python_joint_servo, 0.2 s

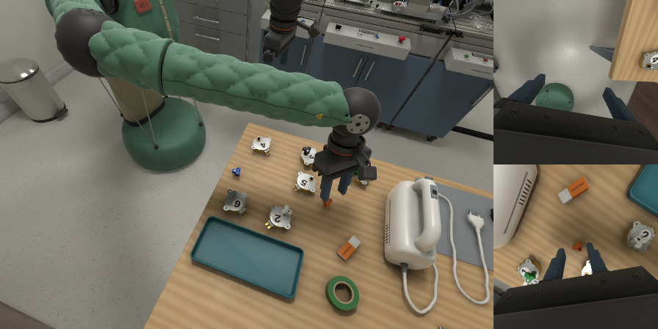R joints 105 32 -114 57 96 -76 60, 1066 -397 60, 21 -15 -97, -60 -80 0, 40. L joints 94 15 -80 90 -86 101 -104, 767 -124 124, 0 0 -100, 0 -100 0, 110. Torso joints 448. Camera 1015 -766 560, -26 53 -81, 86 50 5
right.servo_j([1.841, 0.567, -1.989, 0.989, 1.678, -1.330, 1.039])
right.gripper.move(0.040)
left.servo_j([1.644, 0.257, -1.395, 1.572, -1.509, 1.762, -1.815])
left.gripper.move(0.110)
torso.move(0.448)

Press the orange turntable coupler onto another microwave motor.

right.servo_j([1.838, 0.572, -1.984, 0.995, 1.674, -1.320, 1.016])
